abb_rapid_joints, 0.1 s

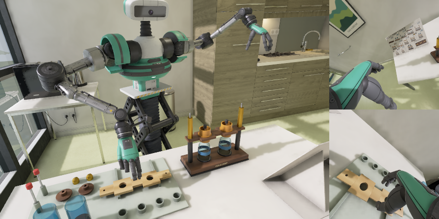R joints 35 80 -66 117 24 -53 83, 415 -356 821, -1 0 -100, 94 -34 -1, 52, tips 15 13 125, 24 80 125, 6 80 125, -10 40 66, -21 39 59. L joints 88 98 -56 103 93 -81 6, 410 489 1205, 0 0 -100, -100 1 0, 96, tips 15 12 123, 21 -106 124, 4 -106 125, -13 -107 122, -28 -104 102. Torso joints 308. Base. Camera 952 -597 1309, -74 55 -38, 62 79 -5
T_ROB_R: MoveAbsJ [34.6,80.4,-66.1,117.5,24.0,-52.5,83.0], vmax, fine, tool0;
T_ROB_R: g_MoveTo 52.0;
T_ROB_R: Set_thumb [14.9,13.2,124.5];
T_ROB_R: Set_index [24.0,80.3,125.4];
T_ROB_R: Set_middle [6.3,80.1,125.2];
T_ROB_R: Set_ring [-9.9,40.2,65.8];
T_ROB_R: Set_little [-21.5,38.7,59.3];
T_ROB_L: MoveAbsJ [87.9,97.7,-56.1,103.1,93.5,-80.7,6.3], vmax, fine, tool0;
T_ROB_L: g_MoveTo 96.0;
T_ROB_L: Set_thumb [15.1,12.0,123.1];
T_ROB_L: Set_index [21.1,-105.7,124.2];
T_ROB_L: Set_middle [4.0,-106.2,125.3];
T_ROB_L: Set_ring [-12.5,-106.9,121.6];
T_ROB_L: Set_little [-28.1,-104.4,102.2];
Set_torso [308.1];
Set_base [0.0,0.0,0.0];

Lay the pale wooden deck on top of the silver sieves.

T_ROB_R: MoveAbsJ [33.2,78.4,-66.7,114.8,21.2,-51.1,84.2], vmax, fine, tool0;
T_ROB_R: Set_thumb [15.0,12.8,124.5];
T_ROB_R: Set_index [24.0,80.7,125.5];
T_ROB_R: Set_ring [-10.0,40.3,65.6];
T_ROB_R: Set_little [-21.2,38.6,59.3];
